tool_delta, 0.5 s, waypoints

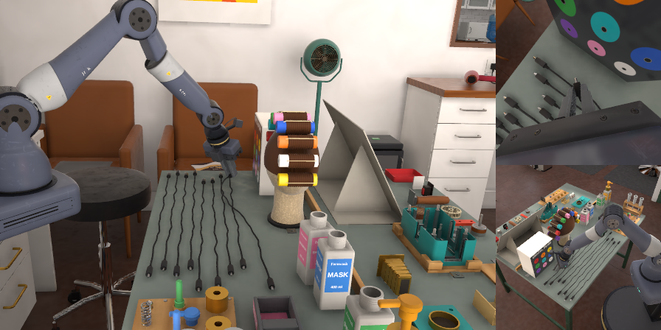R -36 494 1375, 29 91 31, 84 -9 -53, 12. Base. Camera 545, 1 32 95, 100 -4 0

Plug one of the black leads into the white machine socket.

R484531480485496547488 B500500500
